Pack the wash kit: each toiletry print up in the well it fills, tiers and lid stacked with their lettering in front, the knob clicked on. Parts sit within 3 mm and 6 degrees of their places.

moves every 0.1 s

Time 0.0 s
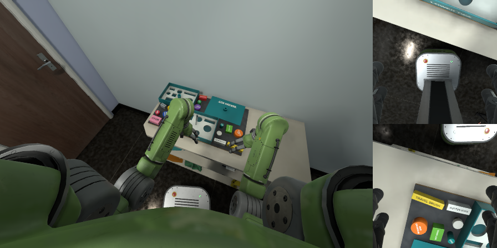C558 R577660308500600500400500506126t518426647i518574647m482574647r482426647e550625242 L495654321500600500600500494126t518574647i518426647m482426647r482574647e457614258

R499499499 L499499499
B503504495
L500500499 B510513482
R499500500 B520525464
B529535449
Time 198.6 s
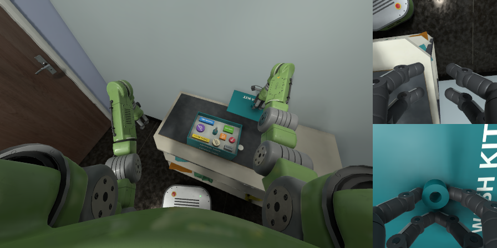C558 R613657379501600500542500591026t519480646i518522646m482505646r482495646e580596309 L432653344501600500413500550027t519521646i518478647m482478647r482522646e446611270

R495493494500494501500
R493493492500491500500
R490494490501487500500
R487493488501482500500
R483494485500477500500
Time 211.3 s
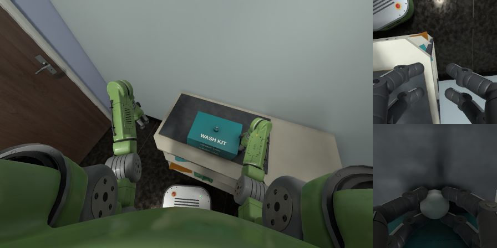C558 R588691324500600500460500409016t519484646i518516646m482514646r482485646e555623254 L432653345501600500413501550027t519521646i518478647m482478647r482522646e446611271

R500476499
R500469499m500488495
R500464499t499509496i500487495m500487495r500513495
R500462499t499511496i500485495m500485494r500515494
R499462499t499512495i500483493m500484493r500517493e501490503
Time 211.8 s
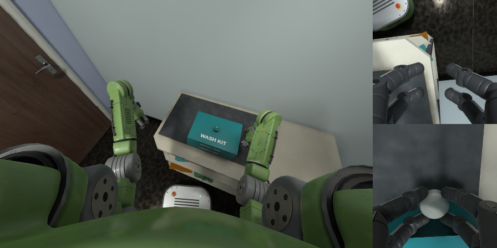C558 R588673324501600500460500409015t519485646i518515646m482513646r482485646e555618253 L432653345501600500413501550027t519521646i518478647m482478647r482522646e446612272

R497463501500501500500i500482493m500483492r500518492e502494505
R493465503500502500500t499512495e501494506
R485471507500505501500e500494508
R475477511500508501500e499495509
R464484516499511500500t499510496i500486494m500486494r500515494
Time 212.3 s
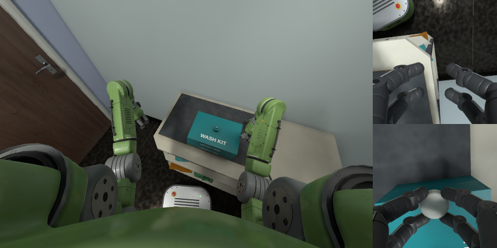C558 R580658328500600501451501413014t519485646i518515646m482513646r482485646e555615256 L432653345501600500413500550027t519521646i518478647m482478647r482522646e446611272

R456487520500514500500t499508497i500489496m500489496r500512496
R451490523500516500500t499509496i500487495m500488495r500513495
R451490523500516501500t499510496i500485494m500486494r500515494
R453492522500515501500t499512495i500483493m500484493r500517493
R457494520501514501500i501482493m501483492r501518492e491496520
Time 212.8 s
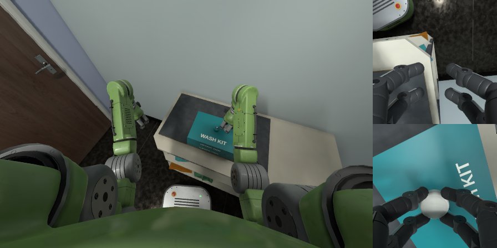C558 R555653339501600500429500429014t519485646i518515646m482513646r482486646e552614265 L432653345501600500413500550027t519521646i518478647m482478647r482522646e446611271

R465497515501511501500e492496515
R475499510500508501500
R487501505
R495502502501502500500t499508497i501489496m501489496r501512495
R499502500i501489496r501512495
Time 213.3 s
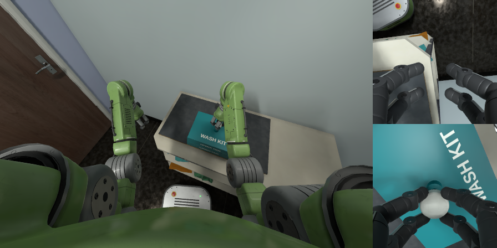C558 R546654344501600500422501437015t519485646i518515646m482513646r482485646e549614270 L432653344501600500413501550027t519521646i518478647m482478647r482522646e446612271

Ri501488496m501489496r501512495
Ri501488495m501488495r501512495
hold
hold
R501500499500500501500
R500501499
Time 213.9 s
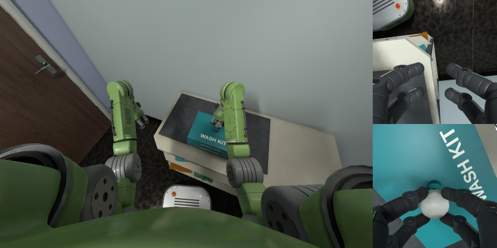C558 R546654344500600500422500437015t519485646i518516646m482514646r482486646e549614270 L432653344501600500413501550027t519521646i518478647m482478647r482522646e446612271

R500503499
R500505499
R500507499
R500507499i501488496m501489495r501512495
R500508499i501488496m501489496r501512495
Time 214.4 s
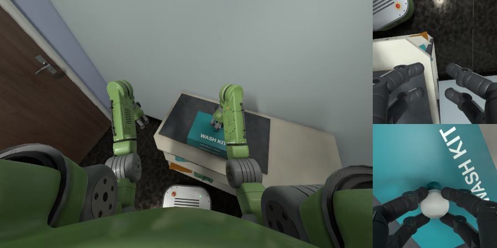C558 R545658344500600500422500437015t519485646i518516646m482514646r482486646e549616270 L432653344501600500413501550027t519521646i518478647m482478647r482522646e446612271

R501507499i501488496m501489496r501512495
R501507499i501488496m501489496r501512495
R500506499i501488495m501488495r501512495
R500507499t498509496i501486494m501486494r501514494
R501508499t498511496i501484494m501485494r501516493
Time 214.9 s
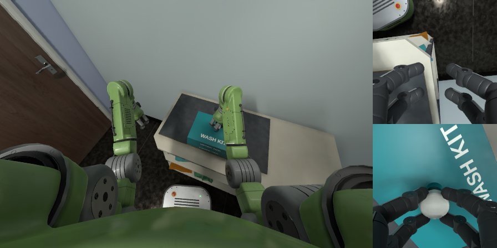C558 R546660345500600501422500437015t519485646i518516645m482513646r482486646e549618270 L432653345501600500413501550027t519521646i518478647m482478647r482522646e446612272

Rt498512495i501482494m501483493r501518492
Ri501483493m501483492r501517492
Ri501483493m501483492r501517492
Ri501483494m501483493r501517493
Rt499514494i501479491m501479490r501521490
R501508498t499522489i501468484m501469483r501531483
R501510498t499523489i501467483m501468482r501532482
R501514498i501467482m501468481r501532481
R501517498t499522489m500467481
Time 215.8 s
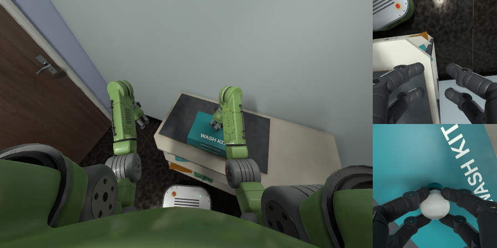C558 R546660345500600501422501437012t520487645i518515645m482513645r482487645e549618271 L432653345501600500413501550027t519521646i518478647m482478647r482522646e447612273

R500518498
R501519498
R501519499
R501518499
R501516499
R501514499
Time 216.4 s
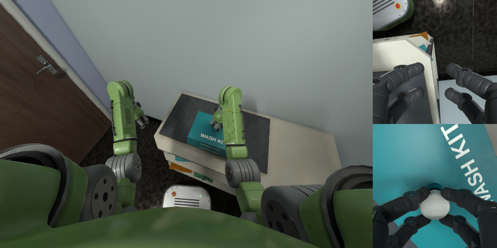C558 R546660346500600502422501437012t520487644i518515644m482512644r482487645e549618272 L432653345501600501413500550027t519521646i518478647m482478647r482522646e447612273

R501509499
R501504498
R501500498
R501496498
R501495498
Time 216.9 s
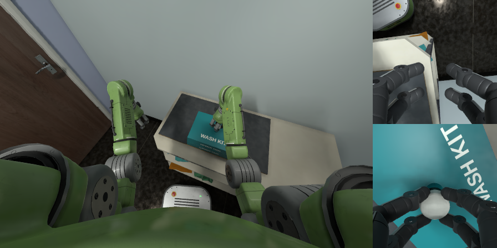C558 R546660344500600500422500437012t520487644i518515645m482512645r482487645e549617269 L432653345501600500413501550027t519521646i518478647m482478647r482522646e446611271

hold
R501495498
hold
hold
R501496498t499511495i500482492m500483492r500517492 Lt500506500i500494500m500494500r500506500
R501498498t500501500i500499500m500499500r500501500 Lt500512500i500489500m500488500r500511500
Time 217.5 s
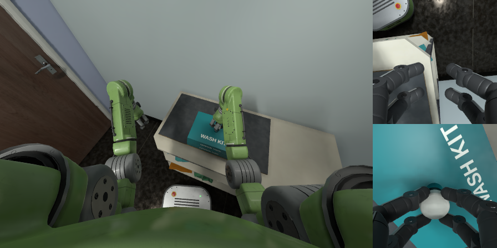C558 R546660343500600500422500437012t520487645i518515645m482512645r482487645e549617268 L432653344501600500413501550029t519522646i518478647m482478647r482523646e446611270

Rt500499500i500501500m500501500r500499500 L500499498t500516500i500484500m500484500r500516500
Rt500499500i500501500m500501500r500499500 L500498499t500518500i500482500m500482500r500518500
R501499499t500499499i500501499m500502499r500499499 L501498499t500515500i500484500m500484500r500516500
Rt500498499i500502499m500502499r500498499 L501497499
R501497498t499491500i500509500m500511500r500491500
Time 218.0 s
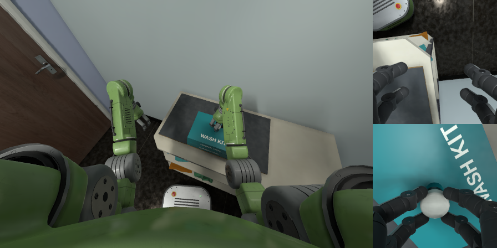C558 R546659344500600500422500437019t521484645i518519645m482516645r482484645e549617269 L432653344501600500413501550074t519546647i518455647m482455647r482545647e446611271

R501495498t498488501i500510501m500513501r500488501 L500497499
R502490498t498492502i500508502m500512501
R505486498499501500500t499496501i500503501m500505501r500495501 L500497499
R513484497499503500500t499494501i500506501m500506501r500493501
R523486495500506500500t500489500i500510500m500510500r500489500 L501498499
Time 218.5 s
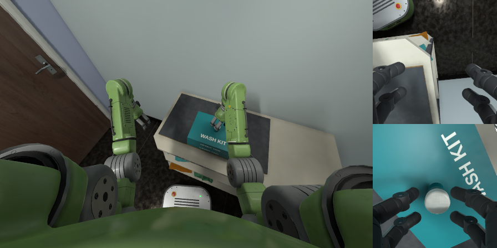C558 R548654343500600500421500439040t519472646i518528647m482529647r482472647e549614270 L432652345501600500413501550077t519547646i518454647m482453647r482547647e446610272

R536491493500509500500t500484500i500516500m500515500r500484500 L501498499
R547495491500511500500t500483500i500517500m500517500r500483500 L501497498
R555499490500513500500 L501497498
R558501489500514500500t500494500
R558502489500515499500 L500498499
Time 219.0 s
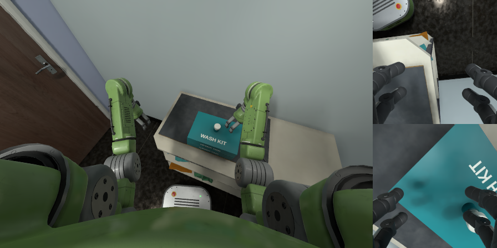C558 R572652340499600500410499456079t519452647i518547647m482547647r482453647e556613268 L432651344501600500413501550077t519547646i518454647m482453647r482547647e446610272

R557501489500514499500 L500497500
R555501489500514499500
R552502490500513499500 L500498499
R544503492500511499500e515494504 L500497498e500504502
R534504493500508499500e512494503
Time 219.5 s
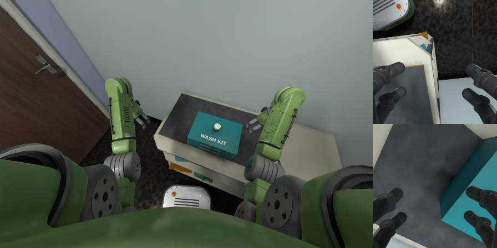C558 R600653335499600500402499479080t519452647i518548647m482548647r482452647e565612270 L432650344501600500413501550077t519547646i518454647m482453647r482547647e446610272

R520504495500505499500e508498502 L499498499
R509504497 L499498499
R503501499500501499500 L499497499
hold
L500499499
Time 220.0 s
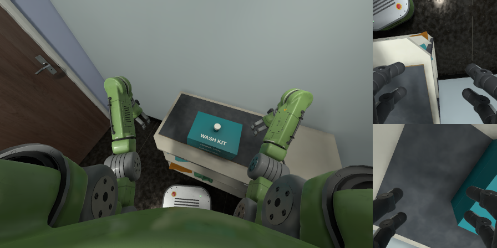C558 R606655334500600500401500484080t519452647i518548647m482548647r482452647e568612270 L432649344501600500413500550077t519547646i518454647m482453647r482547647e446610272

L500499499
hold
hold
hold
hold
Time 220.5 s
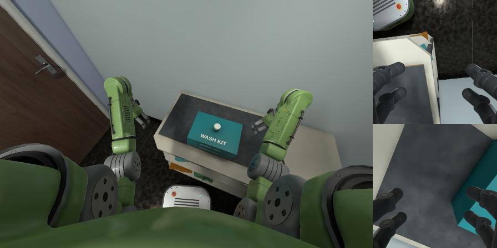C558 R606655334500600500401500484080t519452647i518548647m482548647r482452647e567612270 L432649344501600500413501550077t519547646i518454647m482453647r482547647e446610272

hold
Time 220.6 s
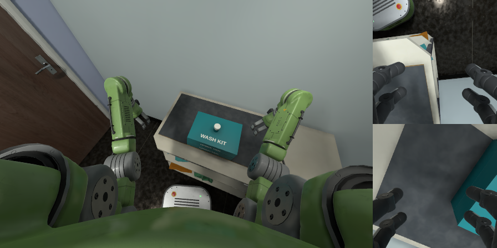C558 R606655334500600500401500484080t519452647i518548647m482548647r482452647e567612270 L432649344501600500413501550077t519547646i518454647m482453647r482547647e446610272

R499499499
hold
hold
hold
hold
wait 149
done
